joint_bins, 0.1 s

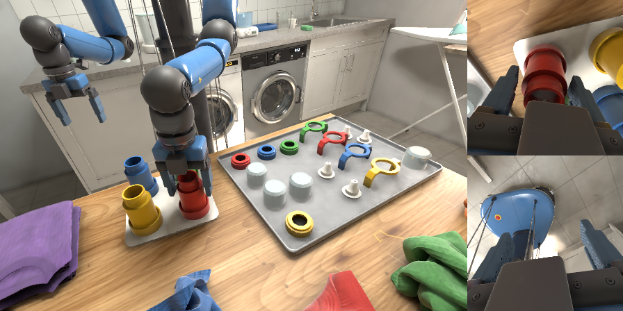R joints 9 -21 133 0 -112 -9, 289 -250 146, 0 0 -100, 0 -100 0, 94. L joints -17 23 70 0 -93 9, 552 72 74, 0 0 -100, -13 -99 0, 71. Torso joints 772. Base. Camera 928 167 423, -81 1 -58, 7 100 -7

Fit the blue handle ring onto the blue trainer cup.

128 128 128 128 128 128 255 128 128 138 128 118 128 193 128 128 128 128
